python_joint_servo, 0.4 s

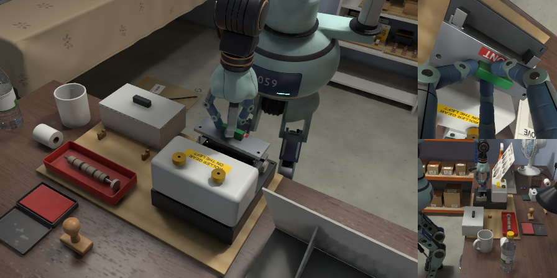R joints 7 22 121 1 28 -86, 394 -49 156, 1 -1 -100, 21 98 0, 16, tips 0 -21 145, 12 6 146, -12 6 146. Torso joints 273. Base. Camera 997 74 648, -73 -20 -65, -30 95 5
arm.servo_j([0.116, 0.390, 2.111, 0.022, 0.495, -1.498])
arm.gripper.move(0.016)
arm.move_thumb(0.000, -0.021, 0.145)
arm.move_index(0.012, 0.006, 0.146)
arm.move_middle(-0.012, 0.006, 0.146)
torso.move(0.273)
base.move(0.000, 0.000, 0.000)

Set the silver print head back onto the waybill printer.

arm.servo_j([0.114, 0.425, 2.110, 0.024, 0.462, -1.498])
arm.gripper.move(0.001)
arm.move_thumb(0.000, -0.009, 0.140)
arm.move_index(-0.011, -0.002, 0.132)
arm.move_middle(0.010, -0.001, 0.133)
